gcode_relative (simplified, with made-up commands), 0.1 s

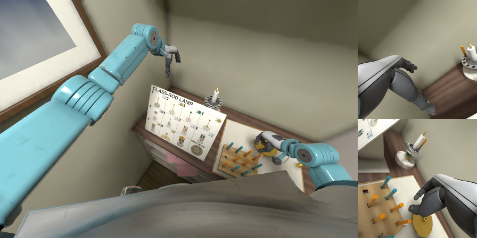R 266 -422 152, 1 0 -100, 100 -8 1, 8, tips 15 30 125, 15 63 125, 6 43 74. L 655 -57 356, 10 -11 -99, -80 58 -15, 96, tips 15 12 123, 21 -106 124, 4 -106 125. Base. Camera 99 -10 700, 57 -8 -82, -14 -99 0

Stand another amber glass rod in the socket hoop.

T1 G91 G1 X-0.5 Y0.8 Z-1.4 A0.2 B-0.1 C-0.4 S7.5
